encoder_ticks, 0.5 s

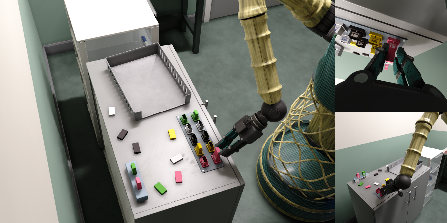R joints 133 16 34 126 -121 -61 -44, 711 -113 67, 66 -25 -71, 36 93 0, 23. Torso joints 533. Base. Camera 1398 350 1264, -41 -47 -78, -77 64 2
3557,2235,2439,3485,666,1357,1545,23,533,0,0,2048

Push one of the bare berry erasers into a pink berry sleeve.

3532,2233,2436,3479,646,1352,1558,13,533,0,0,2048
